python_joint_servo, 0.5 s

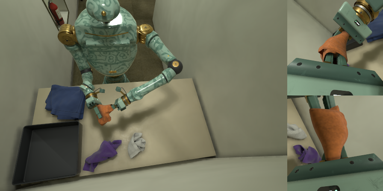R joints 12 -5 -14 121 25 -54 -70, 543 -74 331, 92 38 -9, 19 -23 95, 18. L joints 94 34 -107 103 -158 0 -173, 514 -40 344, 34 -90 -28, -58 3 -82, 11. Torso joints 410. Base. Camera 807 67 1186, -40 14 -90, 13 99 10
right.servo_j([0.214, -0.089, -0.248, 2.110, 0.428, -0.945, -1.217])
right.gripper.move(0.018)
left.servo_j([1.644, 0.601, -1.859, 1.802, -2.764, -0.002, -3.026])
left.gripper.move(0.011)
torso.move(0.410)
base.move(0.000, 0.000, 0.000)

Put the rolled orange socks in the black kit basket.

right.servo_j([0.216, -0.083, -0.249, 2.111, 0.430, -0.951, -1.219])
right.gripper.move(0.012)
left.servo_j([1.658, 0.642, -1.868, 1.837, -2.762, -0.013, -3.023])
left.gripper.move(0.013)
